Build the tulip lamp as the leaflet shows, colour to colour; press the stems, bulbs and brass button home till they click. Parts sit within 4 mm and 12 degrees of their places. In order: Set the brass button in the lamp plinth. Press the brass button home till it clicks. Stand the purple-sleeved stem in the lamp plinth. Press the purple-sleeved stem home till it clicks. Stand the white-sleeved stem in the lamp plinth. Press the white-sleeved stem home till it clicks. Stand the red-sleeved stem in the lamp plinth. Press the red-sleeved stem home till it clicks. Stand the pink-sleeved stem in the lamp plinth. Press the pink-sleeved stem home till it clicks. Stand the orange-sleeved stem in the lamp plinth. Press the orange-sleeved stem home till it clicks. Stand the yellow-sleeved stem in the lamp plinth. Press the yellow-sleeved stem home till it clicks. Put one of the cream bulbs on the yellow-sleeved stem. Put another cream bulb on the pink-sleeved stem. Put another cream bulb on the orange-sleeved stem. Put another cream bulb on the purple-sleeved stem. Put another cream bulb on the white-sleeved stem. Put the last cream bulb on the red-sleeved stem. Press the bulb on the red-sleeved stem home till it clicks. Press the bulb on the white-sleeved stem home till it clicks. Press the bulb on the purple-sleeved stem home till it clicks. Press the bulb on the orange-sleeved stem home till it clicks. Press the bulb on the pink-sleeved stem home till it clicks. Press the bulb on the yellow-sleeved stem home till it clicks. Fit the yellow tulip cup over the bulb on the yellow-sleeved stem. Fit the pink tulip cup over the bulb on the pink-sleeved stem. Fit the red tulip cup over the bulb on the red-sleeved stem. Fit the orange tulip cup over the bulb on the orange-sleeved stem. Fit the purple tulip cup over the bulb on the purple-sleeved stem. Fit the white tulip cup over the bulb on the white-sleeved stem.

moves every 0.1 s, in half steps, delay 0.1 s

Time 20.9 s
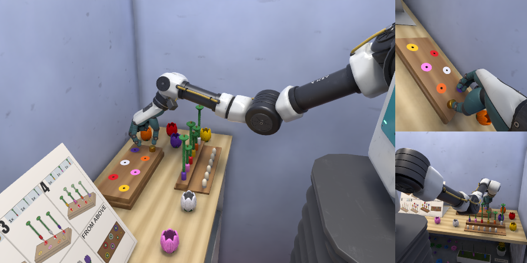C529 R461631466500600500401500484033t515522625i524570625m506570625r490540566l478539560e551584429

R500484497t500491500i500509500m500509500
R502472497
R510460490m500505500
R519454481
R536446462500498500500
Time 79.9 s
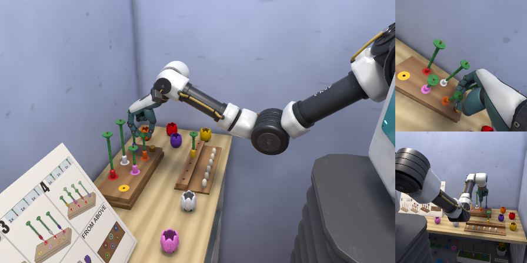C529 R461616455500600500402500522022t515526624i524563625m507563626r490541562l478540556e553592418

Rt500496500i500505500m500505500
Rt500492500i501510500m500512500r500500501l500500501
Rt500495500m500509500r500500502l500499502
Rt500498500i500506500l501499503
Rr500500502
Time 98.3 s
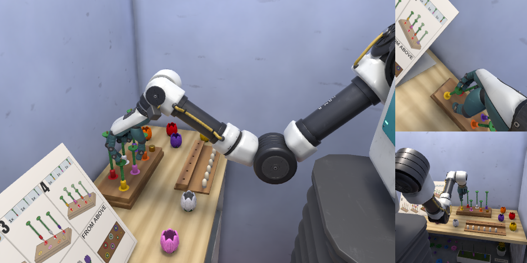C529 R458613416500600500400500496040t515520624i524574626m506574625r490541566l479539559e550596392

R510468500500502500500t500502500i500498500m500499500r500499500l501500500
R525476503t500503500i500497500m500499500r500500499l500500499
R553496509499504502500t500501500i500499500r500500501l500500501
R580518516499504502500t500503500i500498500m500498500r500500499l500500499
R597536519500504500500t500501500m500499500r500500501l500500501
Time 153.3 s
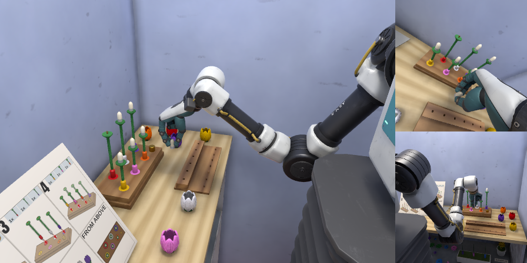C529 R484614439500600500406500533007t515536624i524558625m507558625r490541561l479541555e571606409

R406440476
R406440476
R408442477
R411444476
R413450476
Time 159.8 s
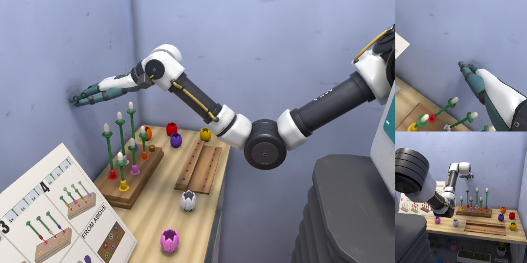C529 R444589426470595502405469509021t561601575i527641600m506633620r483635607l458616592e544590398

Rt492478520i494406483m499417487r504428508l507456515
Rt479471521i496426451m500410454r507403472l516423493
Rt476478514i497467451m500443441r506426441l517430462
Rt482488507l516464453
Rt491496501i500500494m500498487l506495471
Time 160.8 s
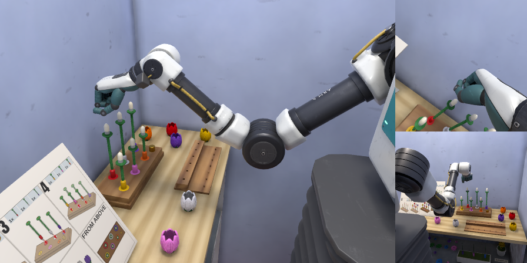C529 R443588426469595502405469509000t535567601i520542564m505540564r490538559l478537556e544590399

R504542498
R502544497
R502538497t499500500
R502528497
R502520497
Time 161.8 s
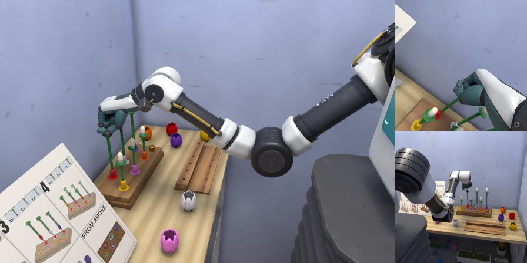C529 R443602426469595503405469509000t535566601i520542563m505540564r490538559l478537555e549595397

R502534497
R505550496m501500500
R505558496m501500501
R504546498
R501528498
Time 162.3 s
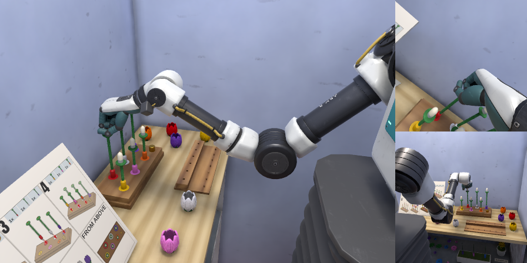C529 R443603426465594505407465508000t535566601i520542563m506541564r490538559l478537555e550596397

R498514499
R498500499m500498500
R500498497
hold
hold
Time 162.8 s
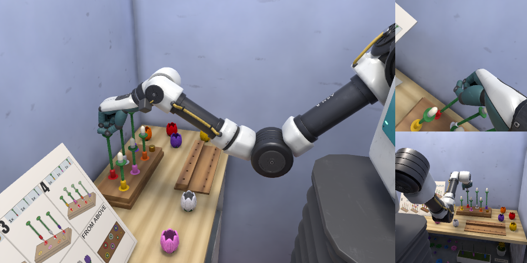C529 R443603426469595503405469508000t535566601i520542563m506540564r490538559l478537555e549595398

Rm499500500
hold
R502496497
R502488497
R502480497
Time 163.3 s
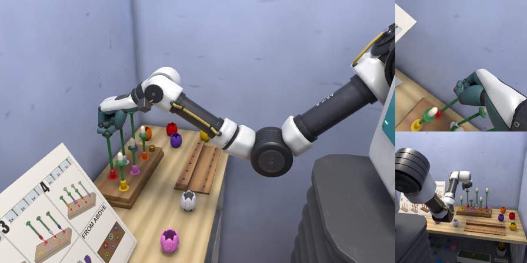C529 R443603426469595503405469509000t535566601i520542563m505540564r490538559l478537555e549595398

R502470497
R503468502
R506470512
R510478530
R515488551
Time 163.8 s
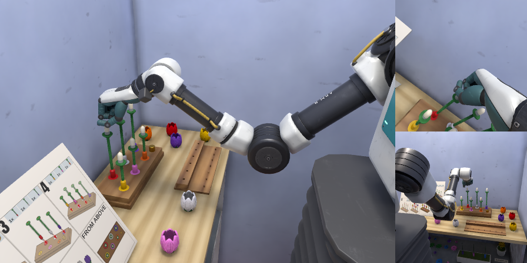C529 R444597428469595503405469509000t535566601i520542563m505540564r490538559l478537555e547593399

R517498565
R518508570
R513514559
R510518540
R506518519
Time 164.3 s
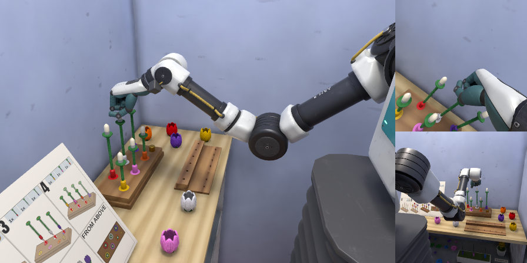C529 R447598444470595503405469509000t535565601i520542563m505540564r490538559l478537555e551593412

R504518505
R501514498
R502512497
R502506497
Rm501501500
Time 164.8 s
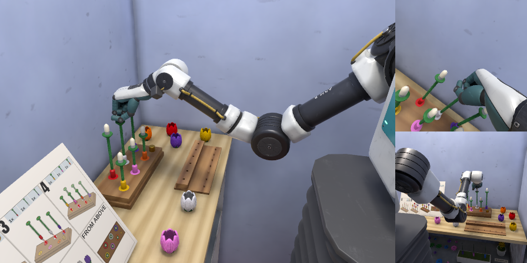C529 R447602446469595503405469509000t535565601i520542563m505540564r490538559l478537555e553594414

hold
hold
R502520497
R504536498
R505552496m500499501
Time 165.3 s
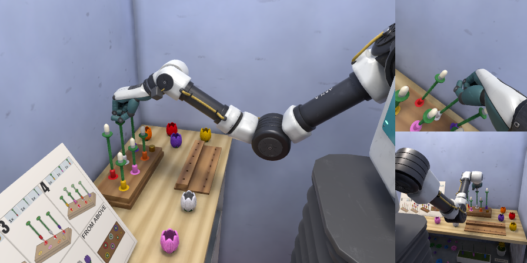C529 R447602446468595504406467509000t535565601i520542563m506541563r490538559l478537555e553594414

R507562498
R504548498
R501532498
R498516499m499497500
R498504499
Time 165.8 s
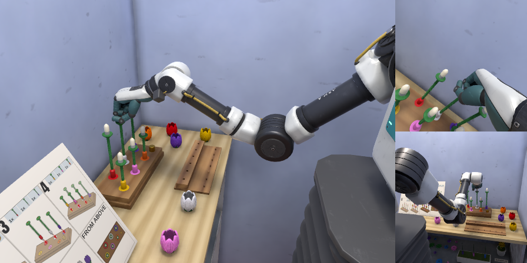C529 R448603446467594504406467508000t535565601i520542563m506541564r490538559l478537555e554594414

R500502497
hold
hold
R504496495m501500500
R502488497
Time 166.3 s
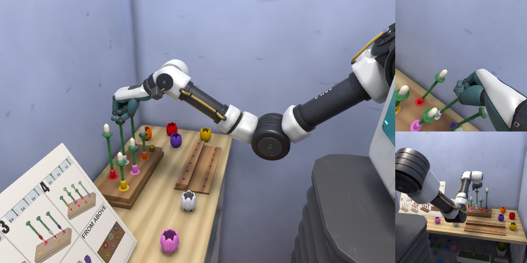C529 R447603446469595503405469509000t535565601i520542563m505539564r490538559l478537555e553594414

R501476496m501501500
R501466498m500501500
R505468506
R509472519
R513482539
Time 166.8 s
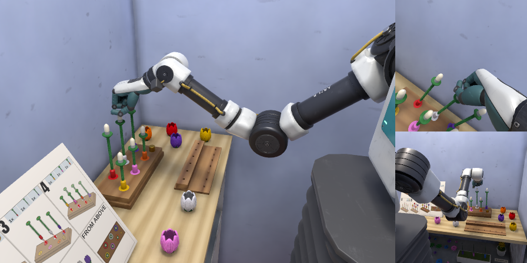C529 R448597447469595503405469509000t535565601i520542563m506540564r490538559l478537555e552592415

R518490560
R518502570
R515510568
R510514550
R507516528
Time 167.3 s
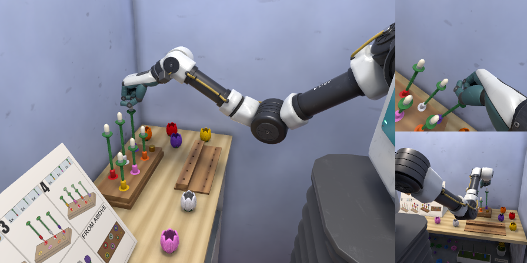C529 R451598463470595503405470509000t535565602i520542563m506540564r490538559l478537555e555589426

R505518511
R503516502
R502514497
R502510497
hold
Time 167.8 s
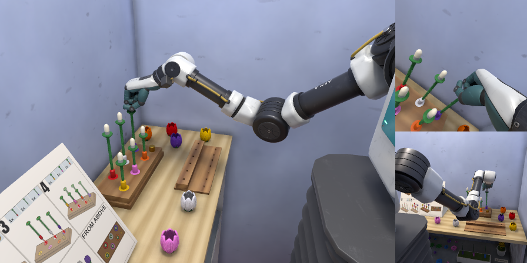C529 R451602465469595503405469509000t535565602i520542563m506540564r490538559l478537555e556589428

hold
hold
R502520497
R502536497
R505552496
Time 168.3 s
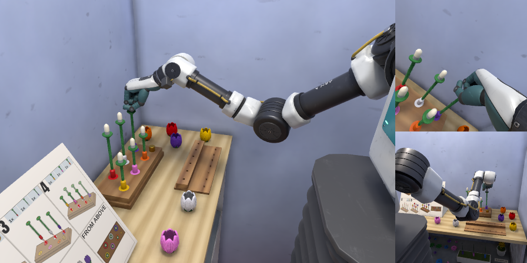C529 R451603465468595504406468508000t535565602i520542563m506540563r490538559l478537555e556589428

R507560498m500500501
R505548496
R502532497
R500516497m500498500
R500504497
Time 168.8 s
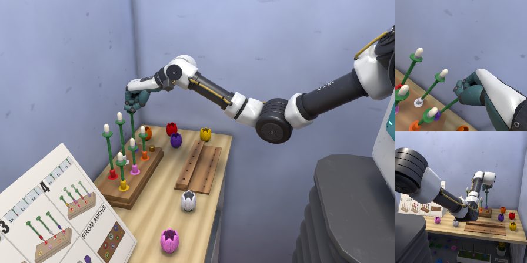C529 R452603465467594504406467508000t535565602i520542563m506542564r490538559l478537555e557589428

R501502496m500498500
R502502497
Rm500498501
Rm500499501
hold
R502498497
R502492497
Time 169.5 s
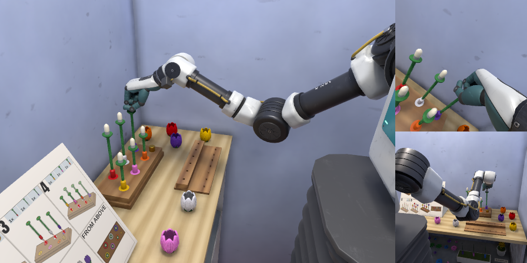C529 R452603465469595503405469509000t535565602i520542563m505539564r490538559l478537555e556589428

R502482497m500501500
R502470497
R508470493
R515480486502500501500
R527500473
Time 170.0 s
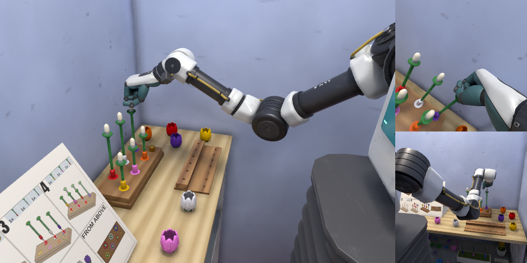C529 R452598465469595503405469509000t535565602i520542563m505540564r490538559l478537555e557589429

R538522461502500501500
R542544454
R538562451
R528564459498500499500
R519556471
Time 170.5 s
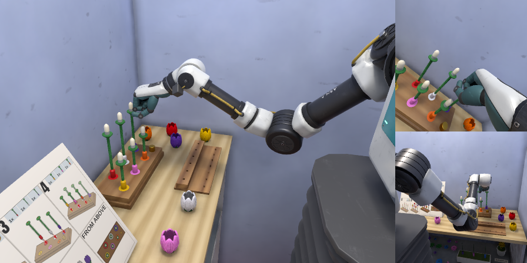C529 R460606457469595504406468509000t535565602i520542563m505540564r490538559l478537555e567598425

R510540483
R506528492
R502516497
R501512498
R502506497
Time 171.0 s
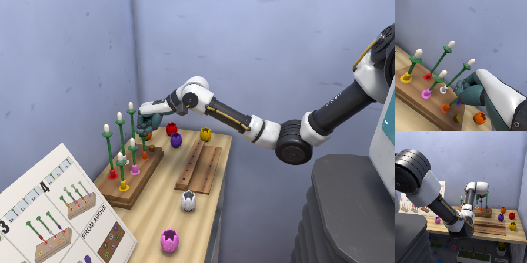C529 R463617453469595503405469509000t535565602i520542563m505540564r490538559l478537555e571602421

hold
hold
Rm500500499
hold
R501508498
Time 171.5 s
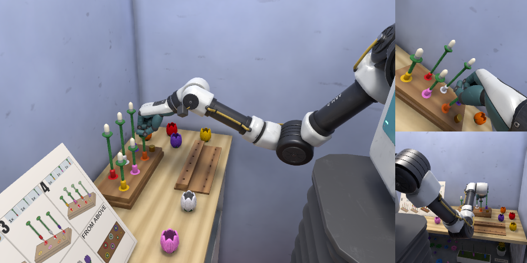C529 R463617453469595504406468509000t535565602i520542563m505540564r490538559l478537555e571602421

R504520498
R504536498
R507552498
R508560499
R507548498m500499501
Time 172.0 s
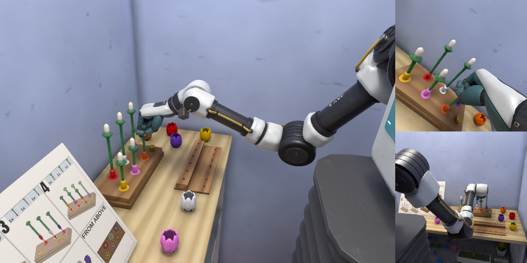C529 R463618453465594505407465508000t535565602i520542563m505541563r490538559l478537555e572602421

R504532498
R500516497
R500504497m500497500
R500502497
hold
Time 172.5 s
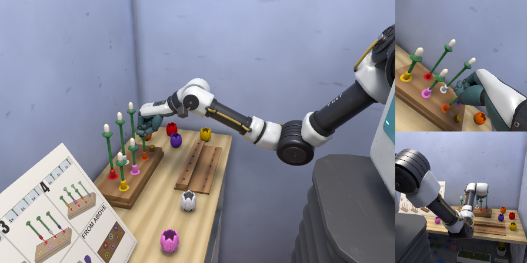C529 R463618453468595504406468508000t535565602i520542563m505540564r490538559l478537555e572602421

hold
hold
R502496497
R502488497
R502476497
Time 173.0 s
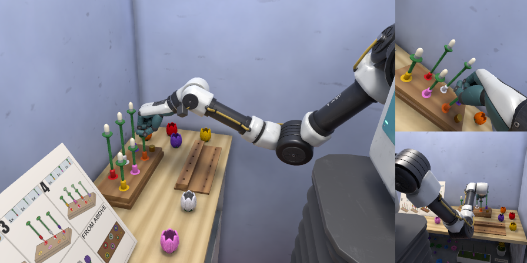C529 R463617453469595503405469509000t535565602i520542563m505539564r490538559l478537555e571602421

R501466496m500501500
R499468487
R497474473
R492480450
R487486431499498502500
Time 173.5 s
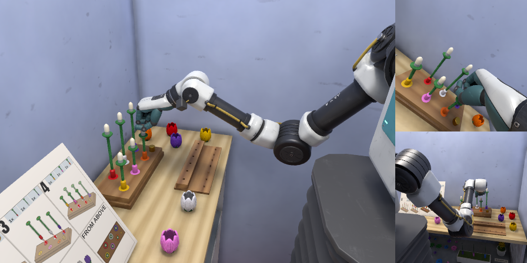C529 R463611449469595503405469509000t535565602i520542563m505540564r490538559l478537555e570602420

R483498425
R484508431500500500500
R488518452
R494524468
R498522486
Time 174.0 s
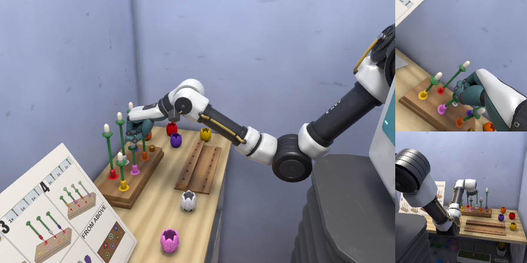C529 R459614434469595503405469509000t535565602i520542563m505540564r490538559l478537555e565604406

R499518494
R501514498
R502512497
hold
hold
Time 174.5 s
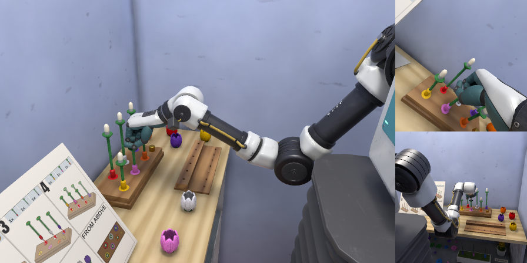C529 R458617433469595503406468508000t535565602i520542563m505540564r490538559l478537555e566605404

R502506497500500497500
hold
hold
R504520498
R505536496
